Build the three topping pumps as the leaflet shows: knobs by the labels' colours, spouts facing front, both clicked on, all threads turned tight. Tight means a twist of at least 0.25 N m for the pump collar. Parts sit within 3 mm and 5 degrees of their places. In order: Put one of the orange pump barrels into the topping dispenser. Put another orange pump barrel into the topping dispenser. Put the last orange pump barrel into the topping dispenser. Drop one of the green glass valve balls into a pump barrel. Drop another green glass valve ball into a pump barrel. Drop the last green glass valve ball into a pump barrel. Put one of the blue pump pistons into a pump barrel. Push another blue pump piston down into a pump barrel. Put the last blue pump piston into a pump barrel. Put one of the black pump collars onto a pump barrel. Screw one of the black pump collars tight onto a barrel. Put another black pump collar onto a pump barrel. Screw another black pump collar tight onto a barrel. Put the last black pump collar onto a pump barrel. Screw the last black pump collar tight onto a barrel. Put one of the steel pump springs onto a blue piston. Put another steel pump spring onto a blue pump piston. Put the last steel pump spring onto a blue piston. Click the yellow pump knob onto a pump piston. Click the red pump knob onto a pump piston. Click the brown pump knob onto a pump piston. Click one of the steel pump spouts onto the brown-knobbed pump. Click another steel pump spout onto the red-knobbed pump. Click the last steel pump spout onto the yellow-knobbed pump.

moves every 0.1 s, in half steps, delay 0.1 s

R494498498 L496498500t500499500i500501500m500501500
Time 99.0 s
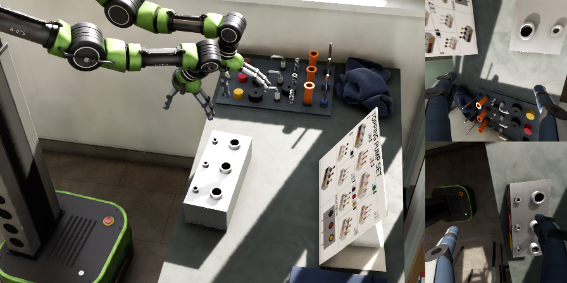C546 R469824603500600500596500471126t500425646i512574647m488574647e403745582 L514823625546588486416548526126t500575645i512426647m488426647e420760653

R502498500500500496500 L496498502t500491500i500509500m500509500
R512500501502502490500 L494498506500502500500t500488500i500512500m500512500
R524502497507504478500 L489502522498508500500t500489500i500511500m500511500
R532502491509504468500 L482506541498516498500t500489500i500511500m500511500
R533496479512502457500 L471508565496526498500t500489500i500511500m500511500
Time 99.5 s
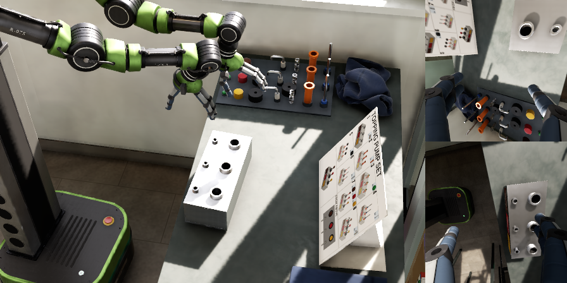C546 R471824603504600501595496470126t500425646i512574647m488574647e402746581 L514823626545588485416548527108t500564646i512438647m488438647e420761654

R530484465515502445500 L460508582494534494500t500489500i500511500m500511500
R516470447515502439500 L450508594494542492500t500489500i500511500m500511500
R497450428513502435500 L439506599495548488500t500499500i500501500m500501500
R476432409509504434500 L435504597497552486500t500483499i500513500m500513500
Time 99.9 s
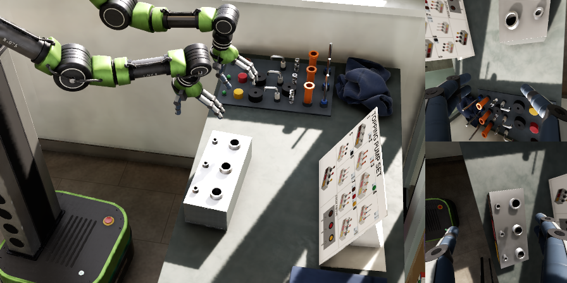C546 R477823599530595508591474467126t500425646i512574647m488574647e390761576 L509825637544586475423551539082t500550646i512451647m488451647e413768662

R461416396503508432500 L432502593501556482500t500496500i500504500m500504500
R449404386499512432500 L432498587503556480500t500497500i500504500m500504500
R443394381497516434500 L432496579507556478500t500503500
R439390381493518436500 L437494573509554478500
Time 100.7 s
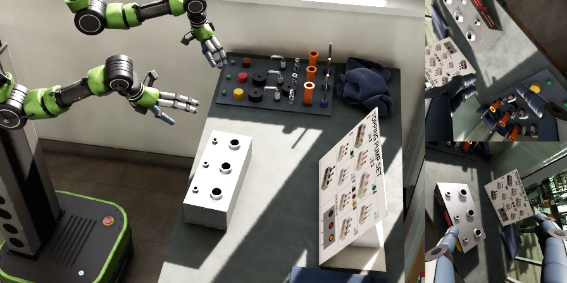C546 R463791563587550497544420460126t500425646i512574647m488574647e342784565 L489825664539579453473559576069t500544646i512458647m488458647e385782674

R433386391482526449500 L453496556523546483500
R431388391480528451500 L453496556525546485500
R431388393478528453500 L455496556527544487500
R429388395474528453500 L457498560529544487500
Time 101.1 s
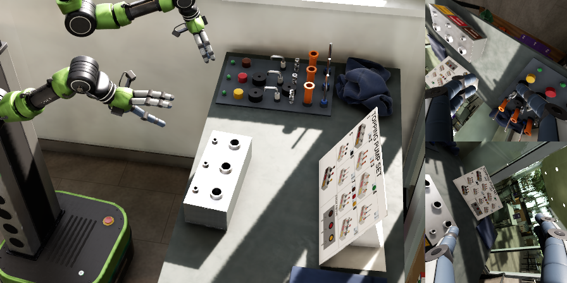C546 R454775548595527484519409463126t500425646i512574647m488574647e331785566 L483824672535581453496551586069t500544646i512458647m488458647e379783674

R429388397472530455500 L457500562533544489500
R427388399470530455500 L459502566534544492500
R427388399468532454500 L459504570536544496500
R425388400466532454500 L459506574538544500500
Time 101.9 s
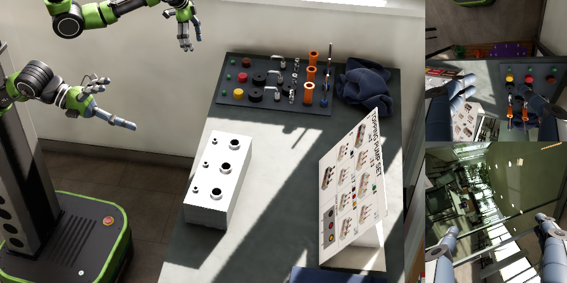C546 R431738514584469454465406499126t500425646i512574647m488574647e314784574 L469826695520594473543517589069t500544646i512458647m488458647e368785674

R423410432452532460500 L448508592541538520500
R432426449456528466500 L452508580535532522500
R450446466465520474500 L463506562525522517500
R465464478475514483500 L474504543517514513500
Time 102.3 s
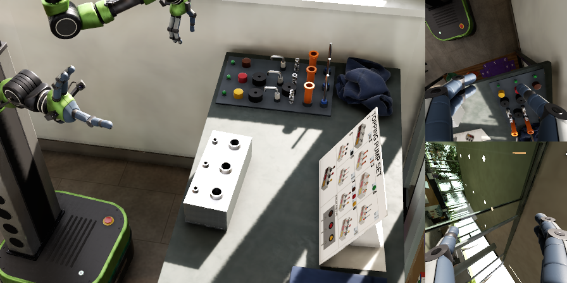C546 R419722503565440453448420530126t500425646i512574647m488574647e312783578 L461827710506599492560502580069t500544646i512458647m488458647e366785674

R479480487 L483500525510508508500
L491498512506504504500
R492496498498502498500
hold
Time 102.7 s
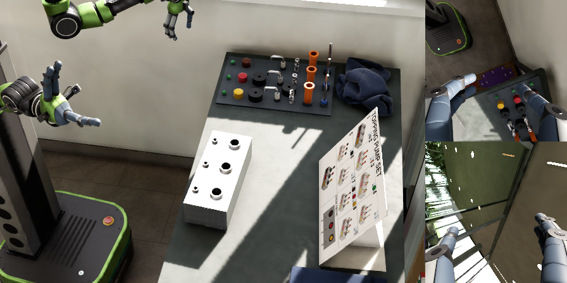C546 R415717500558431457445428542126t500425646i512574647m488574647e312783579 L458828716500600500565500576069t500544646i512458647m488458647e366785674

hold
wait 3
R496498500 L496498500
R494498498
hold
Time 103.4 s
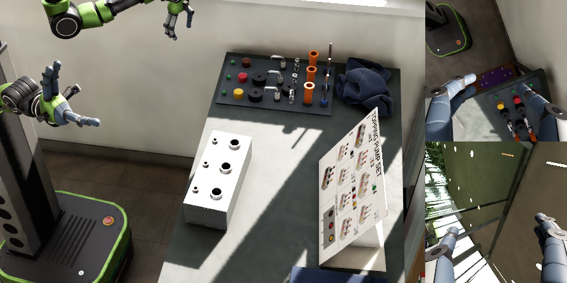C546 R414717500558431457445428542126t500425646i512574647m488574647e312783579 L458828716500600500566500576069t500544646i512458647m488458647e366785674

hold
hold
hold
B503501498
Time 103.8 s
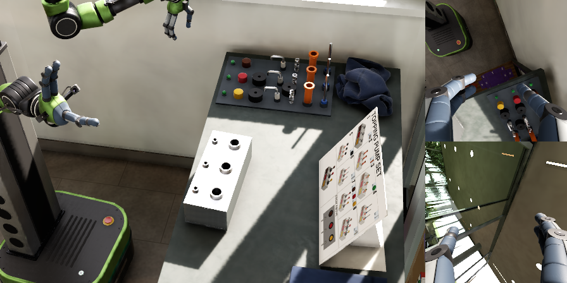C546 R414717500558431457445428542126t500425646i512574647m488574647e312783579 L458828716500600500565500576069t500544646i512458647m488458647e366785674

B511503491
B523505480
L504502498 B535507470
B544509463
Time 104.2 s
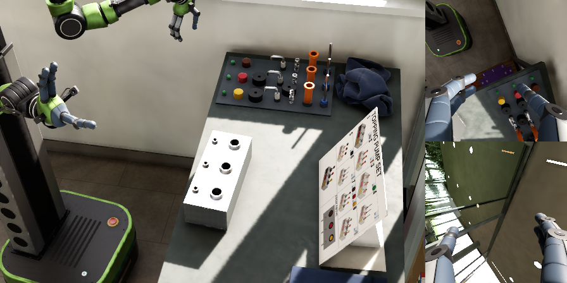C546 R413716496555430455446428544126t500425646i512574647m488574647e316783579 L466827710501600500568500573069t500544646i512458647m488458647e372785673

B550511459
B554511456
B554511455
B550510457
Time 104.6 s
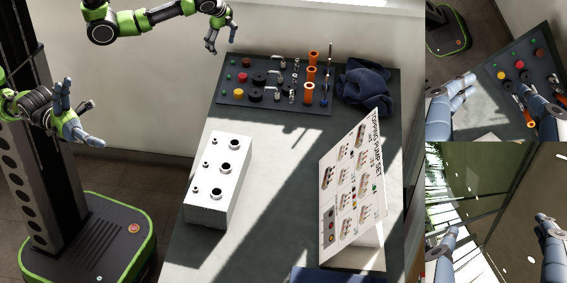C546 R422717483550431448453428551126t500425646i512574647m488574647e331783578 L500828689500600500577500564069t500544646i512458647m488458647e398785664

B543509462
B535507470
B525506479
B513503489
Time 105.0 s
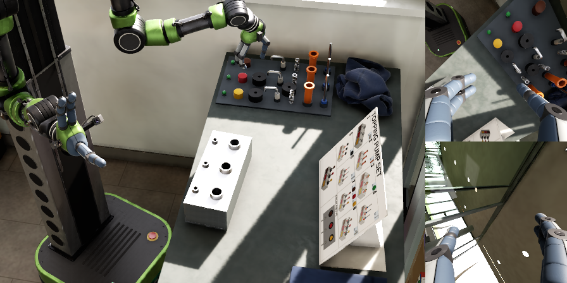C546 R424717471544431443458428555126t500425646i512574647m488574647e345783575 L523828668500600500583500555069t500544646i512458647m488458647e421785653

hold
hold
hold
hold
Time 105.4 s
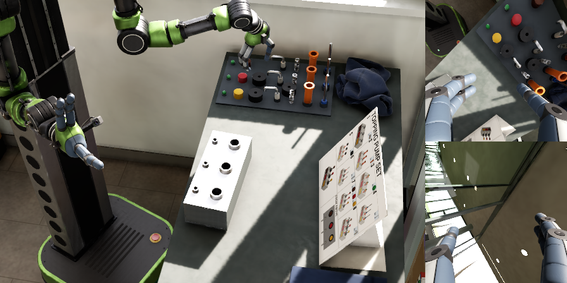C546 R423717471543430443458428556126t500425646i512574647m488574647e347783575 L525827666500600500584500554069t500544646i512458647m488458647e425785651

hold
R507502496
hold
hold
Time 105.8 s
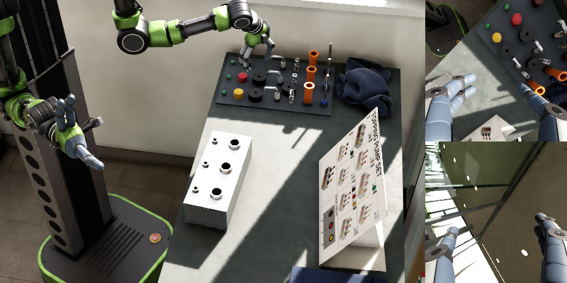C546 R424717470543431443459428556126t500425646i512574647m488574647e347783574 L526828666500600500584500554069t500544646i512458647m488458647e425785651

hold
hold
hold
hold
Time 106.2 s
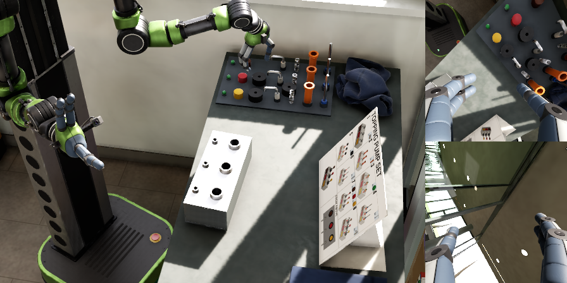C546 R423717470543431443459428556126t500425646i512574647m488574647e347783574 L525827666500600500584500554069t500544646i512458647m488458647e425785651

hold
L511480502500496500500t500495500i500505500m500505500
L526458506500490500500
L556440511500484500500i500505500m500505500
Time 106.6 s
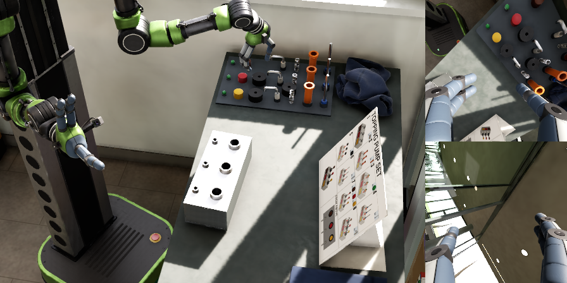C546 R424717470543431443459428556126t500425646i512574647m488574647e347783574 L526826666500600500583500555065t500542646i512460647m488460647e426785651

L584432517500480500500t500499500i500500499m500500499
L607434519500478500500t500488498i500509499m500509499
L620438521500476500500t500497500i500503500m500503500
L629446523500474500500t500487498i500511499m500511499
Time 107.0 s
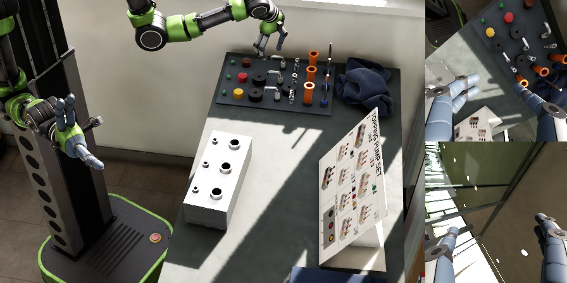C546 R423717470543431443459428556126t500425646i512574647m488574647e347783574 L540816668500600500577500564051t500534645i512465646m488465646e440783652

L631456522500474500500t500503500i500498500m500498500
L633468524500474498500i500497500m500497500
L629480523500476498500
L607498518500480498500
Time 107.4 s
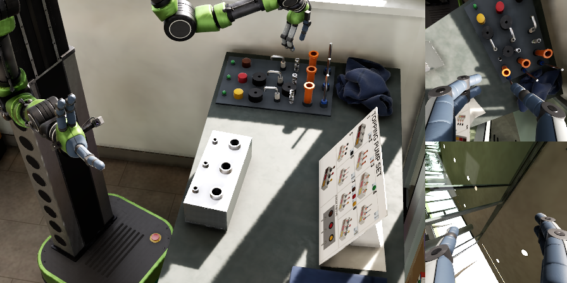C546 R424717470543431443459428556126t500425646i512574647m488574647e347783574 L561810671499600500567501574051t500535645i512466646m488466646e462775653

L579512514501484498500
L543516508
L519508504
hold
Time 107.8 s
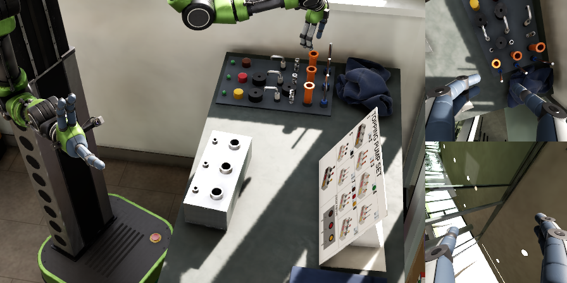C546 R424717470543431443459428556126t500425646i512574647m488574647e347783574 L574812674500600500561500580053t500536645i512465646m488465646e477765655

hold
L498498499500500500500
hold
hold
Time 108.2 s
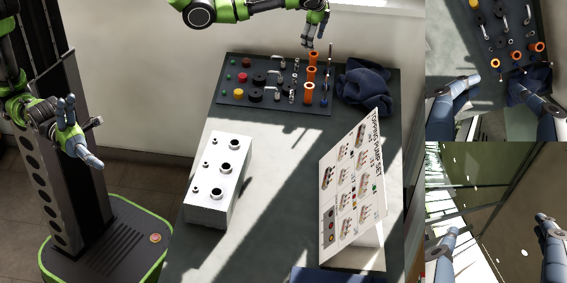C546 R423717470543431443459428556126t500425646i512574647m488574647e347783575 L574812674500600500560500580053t500536645i512465646m488465646e478765654

hold
R496506499e500506498 L496504499e500506500
R494516499e500518500 L496514499e500518500
R494532499e501534498 L496530499e500532500
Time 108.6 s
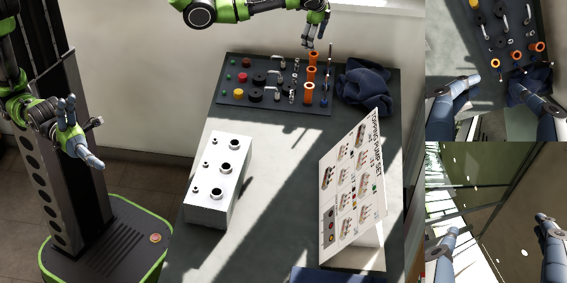C546 R424717470543431443459428556126t500425646i512574647m488574647e347783574 L574813674500600500560500580054t500536645i512465646m488465646e478765654

R496546499e500546500 L496546501e500546500
R498560499e499552502 L498560500e500552500
R498568500e497554503 L498566500e500554500
R498564500e497556503 L498562499e500556500
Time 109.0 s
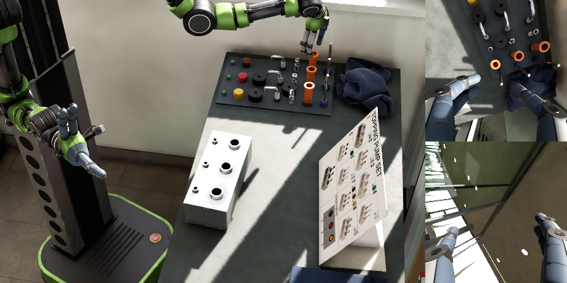C546 R424727470543431443459428556126t500425646i512574647m488574647e347791575 L574822674500600500560500580054t500536645i512465646m488465646e478773655

R496560501e500556500 L496556499e500556500
R494556499e501556498 L496554499e500556500
R494556499e502556500 L496554499e500556500
R496554499e501558498 L498552499e502556500
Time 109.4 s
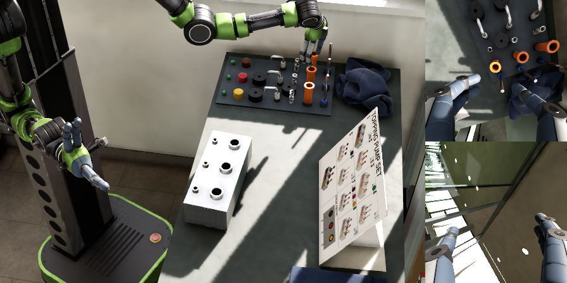C546 R423735471543431443459428556126t500425646i512574647m488574647e347798575 L574830674500600500560500580054t500536645i512465646m488465646e477780654

R498554499e503558495 L498552500e502556500
R498556499e501558498 L498554500e502556500
R496556499e501558498 L498554500e502556500
R496556499e501558498 L498556499e500556500
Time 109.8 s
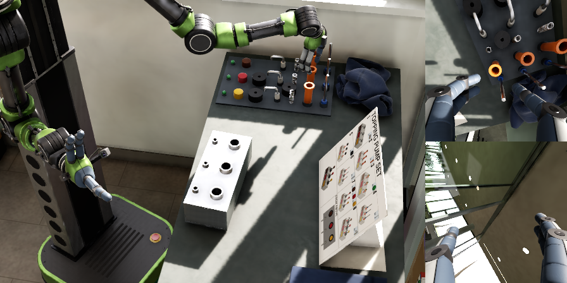C546 R424745470543431443459428556126t500425646i512574647m488574647e347809575 L574840674500600500560500580054t500536645i512465646m488465646e478791654

R496554499e501558498 L496554499e500556500
R496554501e501556498 L496552499e500556500
R496554501e501556498 L496550501e500556500
R496548501e503558495 L498546500e502556500
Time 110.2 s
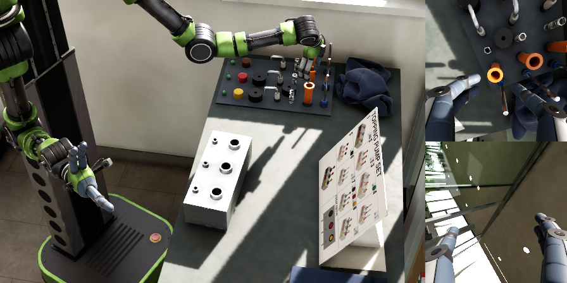C546 R423753470543431443459428556126t500425646i512574647m488574647e347816575 L574848674500600500560500580054t500536645i512465646m488465646e477798654

R496538499e506554492 L498536500e502548500
R498522499
hold
hold
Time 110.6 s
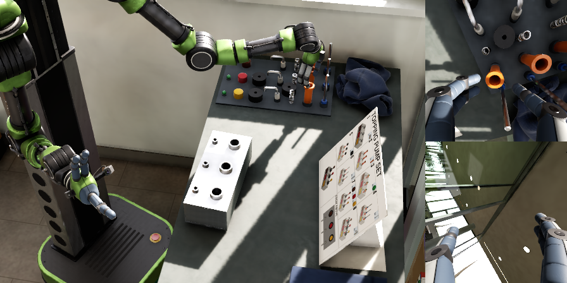C546 R423759470543431443459428556126t500425646i512574647m488574647e347825575 L574854674500600500560500580054t500536645i512465646m488465646e478806654

hold
L498514499t500498500i500502500m500502500
L497528497t500496500i500505500m500505500
L497538497t500496500
L497540497t500496500i500505500m500505500
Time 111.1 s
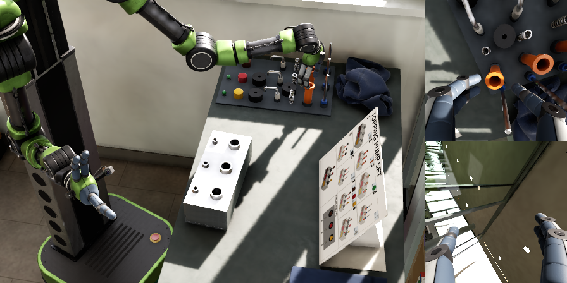C546 R423759471543431443459428556126t500425646i512574647m488574647e347825574 L574856674500600500560500580050t500534645i512467646m488467646e478807654

L498528499t500496500i500505500m500505500
Lt500496500i500505500m500505500
Lt500496500i500505500m500505500
L496500501t500496500i500505500m500505500
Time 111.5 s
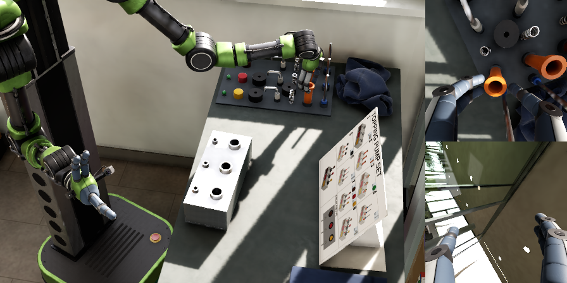C546 R424759470543431443459428556126t500425646i512574647m488574647e347825574 L574861673500600500560500580039t500530645i512473646m488473646e477807654

Lt500496500i500505500m500505500
Lt500496500i500505500m500505500
Lt500499500i500501500m500501500
Lt500494498i500504498m500504498
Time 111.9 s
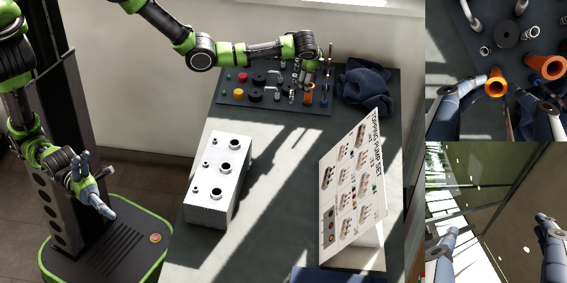C546 R423759470543431443459428556126t500425646i512574647m488574647e347825574 L574861673500600500560500580032t500526645i512477647m488477647e477807654

Lt500487496i500509497m500509497
Lt500483494i500513496m500513496
L498494499
L498472499i500513496m500513496
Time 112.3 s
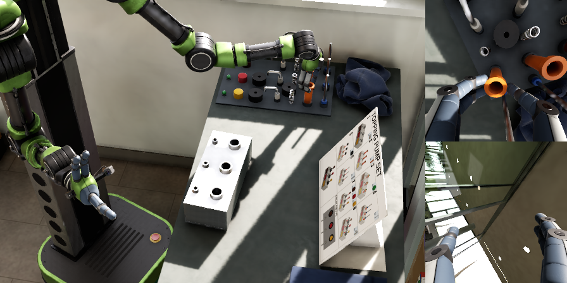C546 R424759470543431443459428556126t500425646i512574647m488574647e347825574 L574861673500600500560500580029t500524644i512478646m488478646e477807654

L495448495
L481428472500504500500
L460422444500510500500
L440430414500516500500
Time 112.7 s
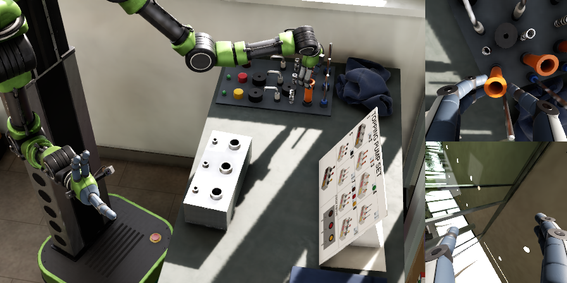C546 R424759471543431443459428556126t500425646i512574647m488574647e347825574 L574855672500600500561500580029t500524644i512478646m488478646e477807654

L428442396500520500500
L421452383500522500500
R496500499 L418458382498522500500
L418462380499524502500
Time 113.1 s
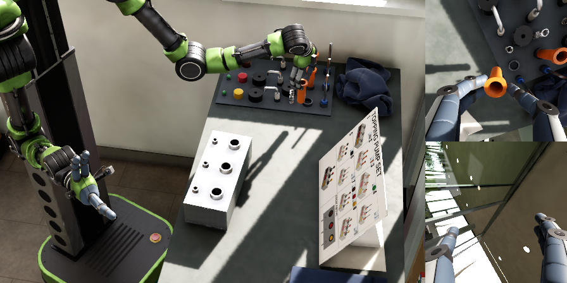C546 R423759470543431443459428556126t500425646i512574647m488574647e347825574 L564846658501600500568499573029t500524644i512478646m488478646e468813649

L418464380499524502500
L418464380500526502500
L418466380500528500500
L418466380500530500500
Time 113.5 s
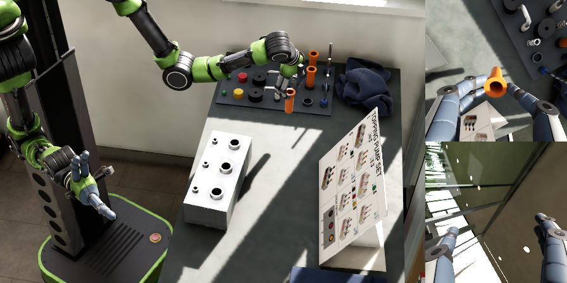C546 R423759470543431443459428556126t500425646i512574647m488574647e347825575 L551840638500600500577500564029t500524644i512478646m488478646e459818643

L418468380498530500500
L418472380499532502500
L418474380499532502500
L418476380500534502500
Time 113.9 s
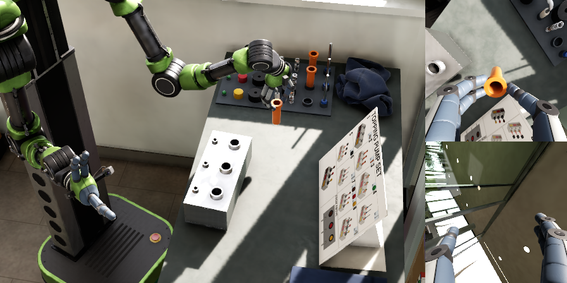C546 R423759470543431442459428556126t500425646i512574647m488574647e347825575 L538835619501600500587499550029t500524644i512478646m488478646e452820638

L418478380500534500500
L416480380498534500500
L416482380498534500500
L415484378498536500500
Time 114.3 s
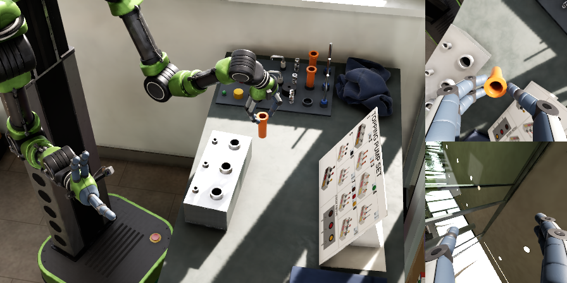C546 R423759470543431442459428556126t500425646i512574647m488574647e347825575 L525831600500600501594499533029t500524644i512478646m488478646e447821633

L417486378498536500500
L417488378498536500500
L417488378498536500500
L415490378500536502500
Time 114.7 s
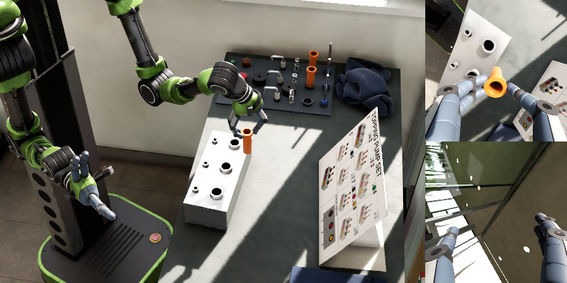C546 R423759470543431442459428556126t500425646i512574647m488574647e347825574 L512829580501600500599499514029t500524644i512478646m488478646e443821628

L416490380500536502500
L418492380500534500500
L421496383498532500500
L431504401498526500500
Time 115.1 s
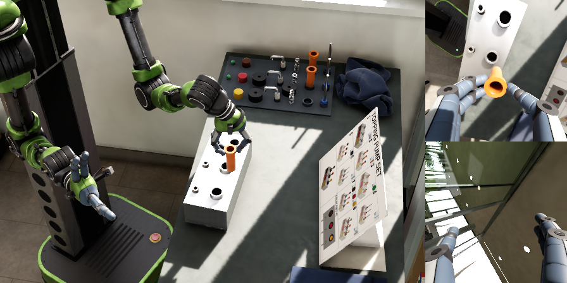C546 R423759470543431442459428556126t500425646i512574647m488574647e347825574 L499828561500600501600500494029t500524644i512478646m488478646e440820621

L447514426498520500500
L467514458
hold
L495502495
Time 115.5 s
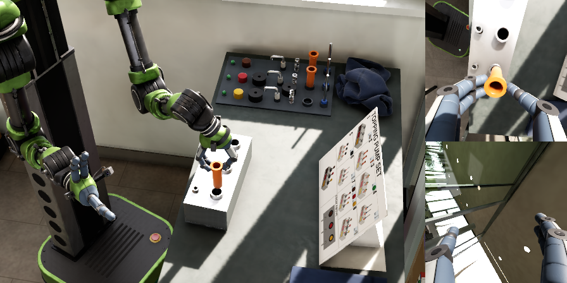C546 R423759470543431442459428556126t500425646i512574647m488574647e347825575 L489830547500600501598500481029t500524644i512478646m488478646e437818616

hold
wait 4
L499498504
hold
L501498504
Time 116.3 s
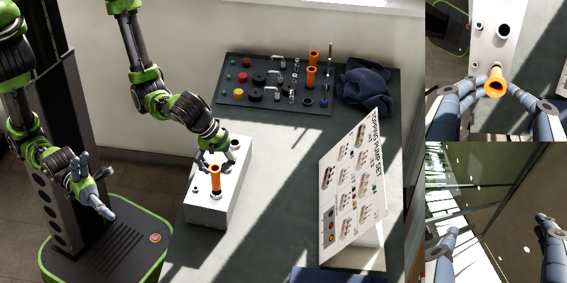C546 R423759470543431442459428556126t500425646i512574647m488574647e347825575 L489830546500600500598500481029t500524644i512478646m488478646e437818616

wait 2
L499498502
hold
L499500502
L500510502500500502500
L500524502501500504500
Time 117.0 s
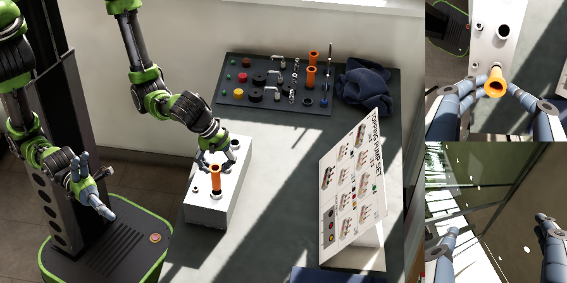C546 R423759470543431442459428556126t500425646i512574647m488574647e347825575 L489830546500600500598500481029t500524644i512478646m488478646e437818616

L500544502
L500562502
L500584502
L499598502
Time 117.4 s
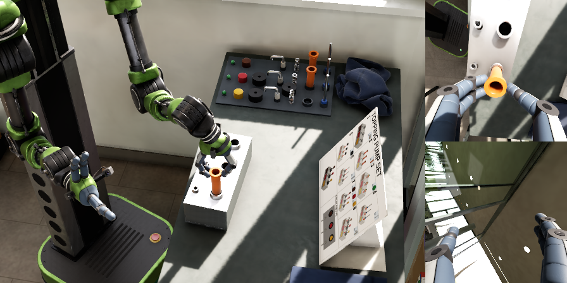C546 R423759470543431442459428556126t500425646i512574647m488574647e347825575 L489836546498600500598502481029t500524644i512478646m488478646e437819617

L499596502498500500500
L499582502
L499554502
hold
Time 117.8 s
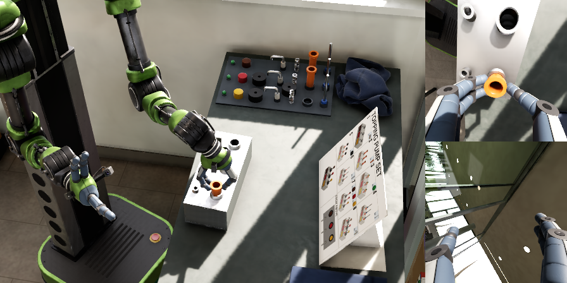C546 R423759470543431442459428556126t500425646i512574647m488574647e347825575 L489851546498600500598502481029t500524644i512478646m488478646e434821622

L499510502t500486496i500514496
hold
hold
Lt500489497i500510497m500510497
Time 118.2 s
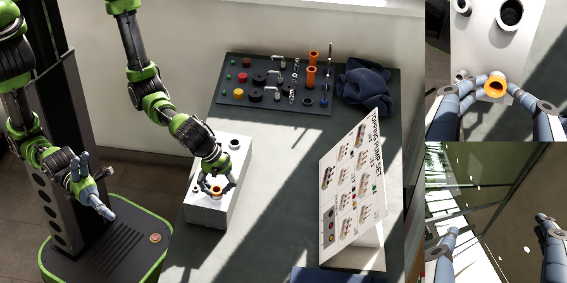C546 R423759470543431443459428556126t500425646i512574647m488574647e347825575 L489854546498600500598502481028t500524644i512478646m488478646e434822623

L500498502t500496499i500503499m500503499
Lt500501500i500499500m500499500
L501494504t500502500i500498500m500498500
L505478511500498500500t500503500i500497500m500497500
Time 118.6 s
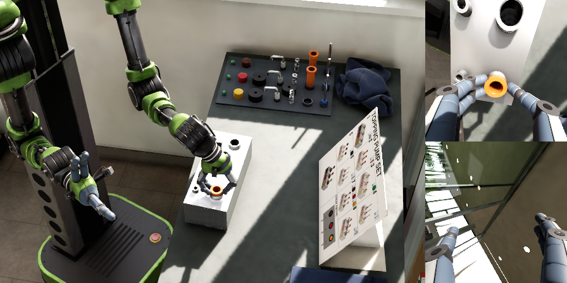C546 R423759470543431442459428556126t500425646i512574647m488574647e347825574 L489854546498600500598502481032t500526645i512477646m488477646e434822623

L512460524500496500500t500504500i500496500m500496500
L530454557500488500500t500509500i500490500m500488500
L550460589500478500500t500507501i500491500m500489500
L565472616500470498500t500505501i500493500m500493500
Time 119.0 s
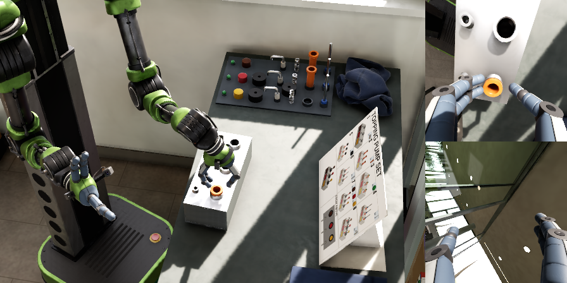C546 R423759470543431442459428556126t500425646i512574647m488574647e347825574 L492849551498600500599502485046t500532645i512470646m488469646e435822623

L572480627500468498500m500498500
L573486633501466498500t500501500
L575488632502464500500t500501500
L575490632502464500500
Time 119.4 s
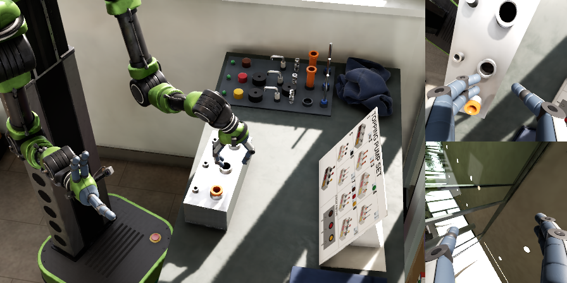C546 R423759470543431443459428556126t500425646i512574647m488574647e347825575 L504846571499600499600501502053t500535646i512465646m488465646e436823630

L574490630501462498500
L572490631501462498500
L573490633501462498500
L575492632501462498500
